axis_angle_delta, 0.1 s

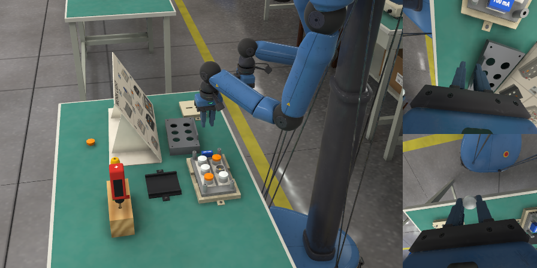R 227 -194 117, 0 0 -100, -17 98 0, 31. L 383 -49 102, 3 -9 -100, 98 21 1, 22. Base. Camera 486 1501 1089, -4 -83 -56, -100 5 1

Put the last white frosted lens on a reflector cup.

right position: 0.0 0.0 0.0; gripper: 2.8
left position: -0.6 -3.4 0.0; rotation: 0.80 0.20 -0.57 4.4
base: 0.0 0.0 0.0
